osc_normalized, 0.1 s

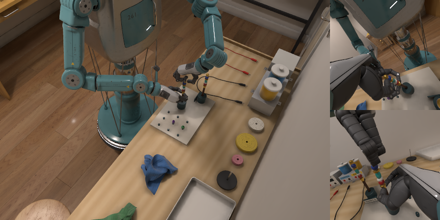R 441 -28 107, 19 84 -50, 98 -22 0, 1, tips 18 34 106, 19 55 108, 6 45 62. L 438 -37 190, 1 1 -100, 87 49 1, 9, tips 18 -30 106, 18 -64 108, 7 -44 72. Base. Camera 891 -759 1133, -36 47 -81, 75 66 5

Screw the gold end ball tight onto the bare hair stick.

[0.000, 0.000, 0.000, 0.000, 0.000, 0.000, 0.99, 0.000, 0.000, 0.000, 0.000, 0.000, 0.000, 0.000, 0.000, 0.000, 0.005, 0.004, -0.003, 0.005, -0.005, 0.312, 0.82, 0.000, 0.000, 0.000, 0.000, 0.000, 0.000, 0.000, 0.003, 0.011, 0.000, 0.000, 0.000]
